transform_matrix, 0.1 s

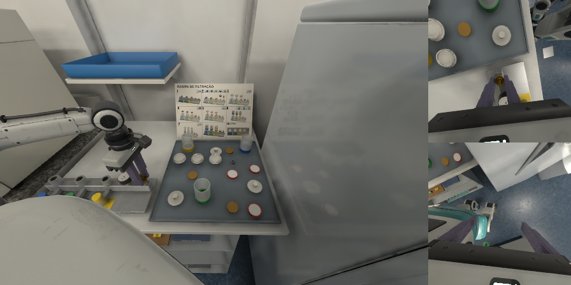R 161 -243 1179, 0 0 -100, 0 -100 0, 128. L 273 431 938, 0 0 -100, -92 -40 0, 26. Base. Head 31 40. Camera 142 45 1373, 65 40 -64, 52 -85 0
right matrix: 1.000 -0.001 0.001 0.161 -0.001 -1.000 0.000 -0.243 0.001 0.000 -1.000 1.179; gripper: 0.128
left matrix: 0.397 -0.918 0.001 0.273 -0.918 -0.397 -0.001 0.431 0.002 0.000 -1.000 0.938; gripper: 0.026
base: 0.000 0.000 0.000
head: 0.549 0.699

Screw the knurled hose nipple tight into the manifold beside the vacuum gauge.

right matrix: 1.000 -0.002 0.001 0.161 -0.002 -1.000 0.000 -0.243 0.001 0.000 -1.000 1.179
left matrix: -0.037 -0.999 0.000 0.272 -0.999 0.037 -0.002 0.430 0.002 0.000 -1.000 0.937; gripper: 0.000
